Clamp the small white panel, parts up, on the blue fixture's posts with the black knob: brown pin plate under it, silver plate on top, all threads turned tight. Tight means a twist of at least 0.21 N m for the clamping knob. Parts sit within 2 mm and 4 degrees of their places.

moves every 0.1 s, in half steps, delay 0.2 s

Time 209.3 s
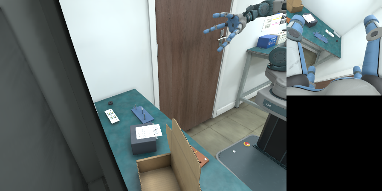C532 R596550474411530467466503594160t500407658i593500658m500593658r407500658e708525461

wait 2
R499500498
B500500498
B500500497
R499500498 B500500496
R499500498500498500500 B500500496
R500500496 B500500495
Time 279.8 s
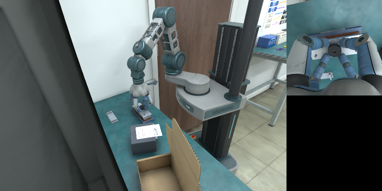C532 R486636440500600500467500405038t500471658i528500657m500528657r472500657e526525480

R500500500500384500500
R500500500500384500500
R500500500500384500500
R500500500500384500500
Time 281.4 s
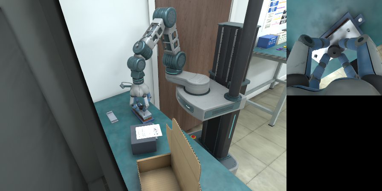C532 R486636440500600500584500554031t500476658i525500657m500526658r474500657e526526480

R500500500500516500500t500501500i495500500m500501500r499500500
R500500500500518500500t500502499i497500499m500494498r505500499
R502500499500528500500t500505497i492500496m500487495r510500496
R502500499500562500500t500506497i492500495m500487495r511500496
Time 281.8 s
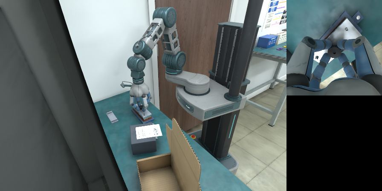C532 R486635440500600500590500543029t500478658i523500658m500526658r474500658e526526480

R500500500500594500500t500507497i490500495m500488495r510500496
R500500500500610500500t500508496i489500494m500487494r511500495
R499500498500614500500t500509496i487500494m500485493r513500494
R499500498502616499500i486500493m500483492r514500493
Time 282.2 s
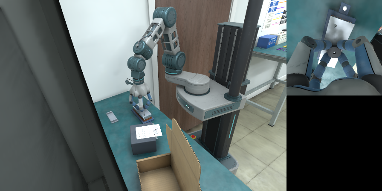C532 R486636440500600500600500494027t500478657i522500657m500524658r476500657e526525480

R499498498500616500500t500509496r514500494
R499498498500614500500
R497498499500614500500m500484493e502502504
R496498497500614500500
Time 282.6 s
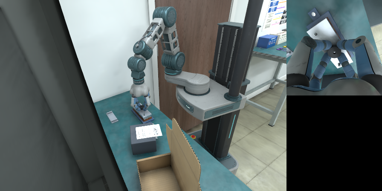C532 R487636440500600500560500420026t500479657i522500657m500524657r477500657e526525480

R496498497500616500500
R496500497500616500500
R496498497500614500500
R495498498500614500500
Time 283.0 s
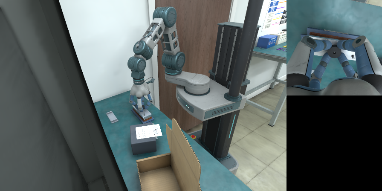C532 R487636440501600500479500402026t500479657i522500657m500524657r477500657e526525480

R496498500500616500500
R496498500501616502500
R496500500501614502500e502504504
R496498500498614501500
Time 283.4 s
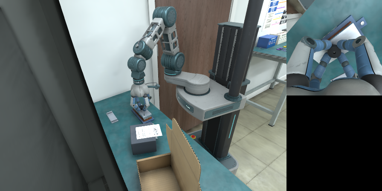C532 R487636440501600500412501452026t500479657i522500657m500524657r477500657e526525479

R495498503498616501500
R495500503500616500500
R496498502501616502500
R496498502501616502500
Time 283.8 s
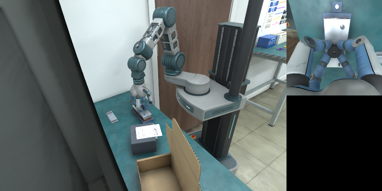C532 R487636440501600500406500535026t500478657i522500657m500523657r477500657e526525479

R496500502500616500500m501485493
R497500504500614500500m501485493
R497498504500614500500m501485493
R499498503500616500500m501485493
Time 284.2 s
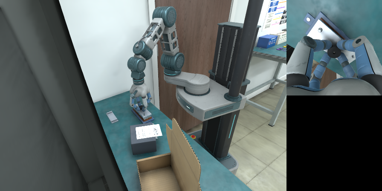C532 R487636440500600500465500594026t500478657i522500657m500524657r477500657e526525479

R499498503501608502500m501484493
R499498503501568502500m502484493
Rm502484493
Rm502484493
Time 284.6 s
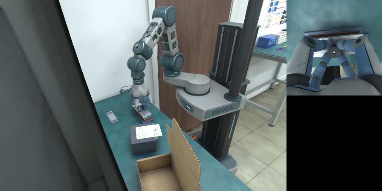C532 R486636440500600500545500589026t500478657i522500657m500524657r476500657e526524478

Rm502484493
Rt500507497i490500496m501488495r511500496
R499498503500496500500t500502499i496500499m500496499r504500499
R499500503500490500500t500499500i501500500m500501500r499500500
R501500502500486500500t500497500i503500500m500503500r497500500
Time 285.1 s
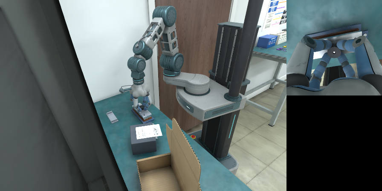C532 R486636440500600500546500589026t500478657i522500657m500524658r476500657e526524478

R500500500500476500500t500496500i504500500m500504500r496500500
R500500500500442500500e502504508
R500500500500404500500t500497500
R501500502500386500500i502500500r500500499
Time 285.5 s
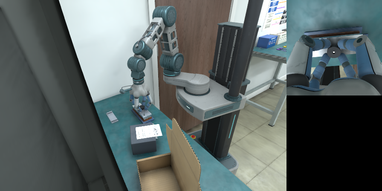C532 R486636440500600500523500597035t500474657i526500657m500528658r472500658e526525479

R499500498500384500500
R500500500500384500500
R500498500500384500500i501500500
R500500500500384500500
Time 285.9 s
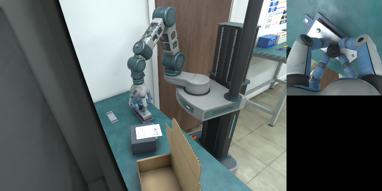C532 R486636440500600500451500587037t500472657i527500657m500529658r472500657e526525479

R500500500500384500500
R500500500500384500500
R500500500500384500500
R500500500500384500500
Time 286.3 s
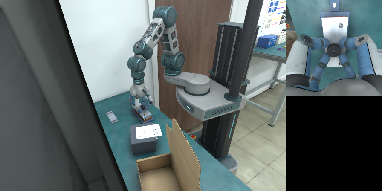C532 R486636440500600500402500518037t500472657i528500657m500529658r472500657e526525479

R500500500500384500500
R500500500502384499500
R500500500502384499500
R500500500500384500500
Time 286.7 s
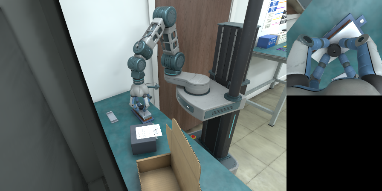C532 R486636440500600500423500436037t500472657i528500657m500529658r472500657e526525479

R500500500500384500500
R500500500500384500500
R499500498500384500500
R500500500500384500500e503506505
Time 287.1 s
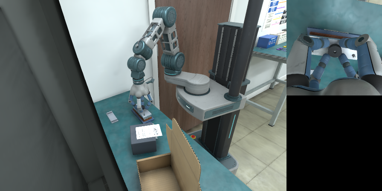C532 R486636440500600500499500400037t500472657i528500657m500529658r472500657e526525479

R500498500500384500500
R501498502500384500500
R499500498500384500500
R500502500498384501500
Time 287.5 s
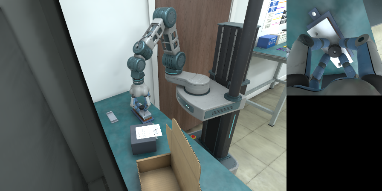C532 R486636440500600500576500435037t500472657i528500657m500529658r472500657e526526480

R501500502498384501500
R500498500500384500500
R499500498501392502500
R500500500500432500500
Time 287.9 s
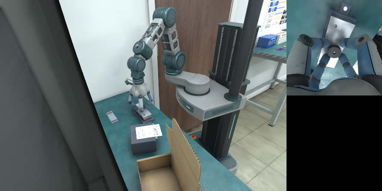C532 R486636440500600500599500517037t500472657i528500657m500529658r472500657e526526480

R501500502500476500500
R500500500
hold
Rt500505500i496500500m500494499r503500500
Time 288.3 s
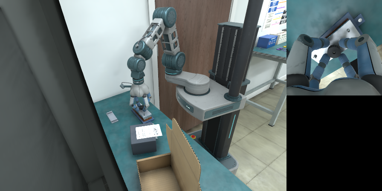C532 R486636440500600500584500555037t500472657i528500657m500529658r472500657e526526480

R500500500500504500500
R500500500500510500500t500505500i496500500m500494500r503500501
R500500500500514500500t500505500i495500500m500500499r504500501
R500500500500516500500t500500499m500500499r499500500
R500500500500520500500t500499499i498500500m500500499
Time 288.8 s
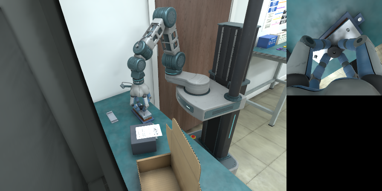C532 R486636440500600500585500552029t500476658i525500657m500525658r474500657e526526480

R500500500500528500500t500505498i495500497m500491497r507500497
R500500500500560500500t500509497i490500495m500487495r513500495
R500500500500594500500t500507498i491500496m500488496r511500496
R500500500500612500500t500507497i490500495m500487495r511500496
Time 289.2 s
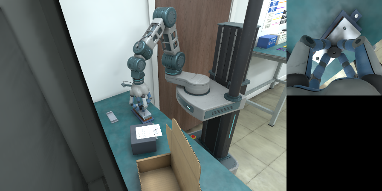C532 R486636440500600500595500532028t500478657i522500657m500525657r475500657e526525480

R499500498500616500500t500508497i488500495m500485494r512500495
R499500498500614500500t500509496i487500494m500484493r514500494e502502504
R499500498500614500500t500510495i486500493m500483492r515500493
R499500498500614500500t500510496i485500493
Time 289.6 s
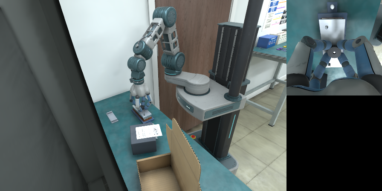C532 R486636440500600500593500462027t500479657i522500657m500524657r476500657e526525479

R498500496500614500500
R496500497500616500500r514500494
R496500497500616500500
R496500497500614500500
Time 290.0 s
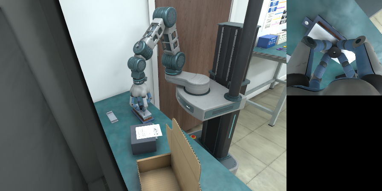C532 R487636440500600500532500405026t500479657i522500657m500524657r477500657e526525480

R495500498500614500500
R495500498501616502500e502504504
R496500500499616503500
R496500500498614501500i486500493m501484493
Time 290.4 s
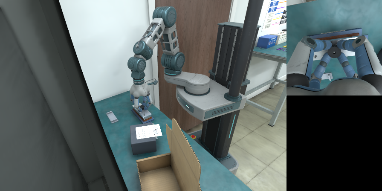C532 R487636440501600500449501414026t500479657i522500657m500524657r477500657e526525479

R494500501500614500500
R494500501500616500500t500511495m501484493
R496500502498616501500m501484493
R496500502501616502500i486500494m502484493
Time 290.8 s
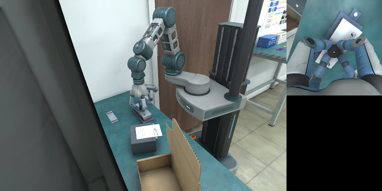C532 R487636440501600501400501492026t500478657i522500657m500523657r477500657e526525479

R496500502501616502500m502484493
R496500502500614500500m502484493
R497500504500614500500m502484493
R497500504500616500500m502483493
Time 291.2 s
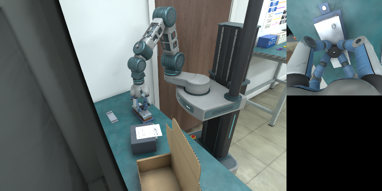C532 R487636440500600500422500563026t500479657i522500657m500524657r476500657e526525479

R497500504501616502500m502483493
R499500503501614502500i487500494m502483493e502504504
R499500503500606500500m502483492
R499500503500568500500m502483492r515500493
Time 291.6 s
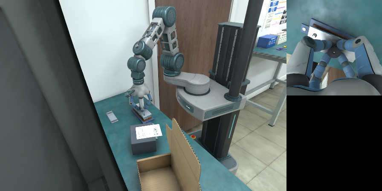C532 R486636440500600500508500600026t500479657i522500657m500524658r476500657e526525479

Rm502483492
R501500502500504500500m502483492
Rm502483492
Rm502483492
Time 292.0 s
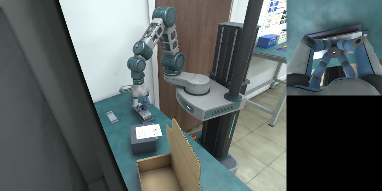C532 R486636440500600500547500588026t500479657i522500657m500524658r476500657e526525479

R501500502500498500500t500508496i490500495m502487494r511500495
R501500502500494500500t500503499i497500499m501496499r504500499
R501500502500490500500t500499500i501500500m500501500r499500500
R501500502500488500500t500497500i503500500m500503500r497500500
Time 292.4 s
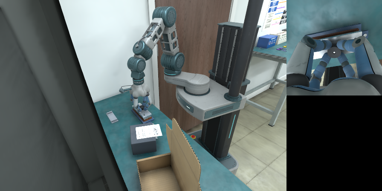C532 R486636440500600500546500589026t500479657i522500657m500524658r476500657e526525479

R501500502500478500500t500496500i504500500m500505500r496500500
R500500500500442500500m500504500
R499500498500404500500r499500500
R499500498500386500500
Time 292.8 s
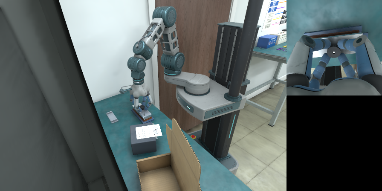C532 R486636440500600500537500593033t500475657i525500657m500527658r473500658e526525479

R500500500500384500500
R500500500500384500500
R500500500500384500500
R500500500500384500500
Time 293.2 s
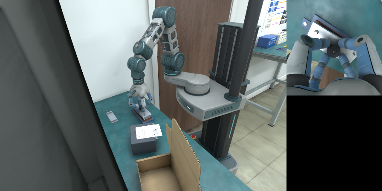C532 R486636440500600500460500592037t500474657i527500657m500529658r472500658e526525479

R500500500500384500500
R500500500500384500500
R500500500500384500500m500499500
R500500500500384500500
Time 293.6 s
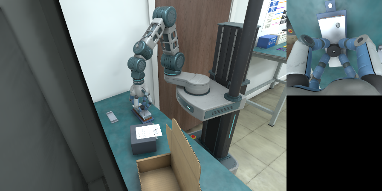C532 R486636440500600500404500529037t500473657i527500657m500529658r472500658e526525479

R500500500500384500500t500499500i501500500
R500500500502384499500
R500500500502384499500t500499500
R500500500500384500500t500499500
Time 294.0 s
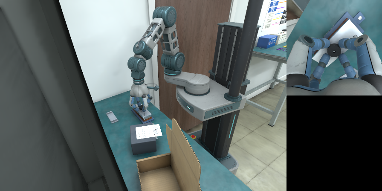C532 R486636440500600500423500436036t500473657i527500657m500529658r472500658e526525479

R500500500500384500500
R500500500500384500500
R499500498500384500500e503504505
R500500500500384500500i501500500
